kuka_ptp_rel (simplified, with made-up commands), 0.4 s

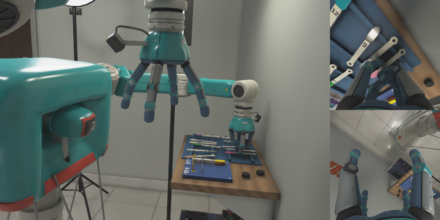R joints 117 56 -74 100 121 -99 -17, 405 -141 257, 0 0 -100, 0 100 0, 126, tips 0 -73 123, 72 0 123, 0 72 123, -72 0 123. L joints 68 63 -55 85 -96 93 45, 534 358 18, 1 0 -100, 98 18 1, 0, tips 0 -12 105, 11 0 124, 0 16 78, -10 0 125. Torso joints 340. Base. Camera 546 -604 355, -28 94 -21, 96 29 3

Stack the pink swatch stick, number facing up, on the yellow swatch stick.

L: PTP_REL {A1 0.06, A2 0.04, A3 0.03, A4 0.04, A5 0.05, A6 0.08, A7 0.03}
L: SET_thumb({thumb_x 0.0, thumb_y 0.3, thumb_z 1.1})
L: SET_index({index_x 0.6, index_y 0.0, index_z -2.2})
L: SET_ring({ring_x -3.7, ring_y 0.0, ring_z -2.1})
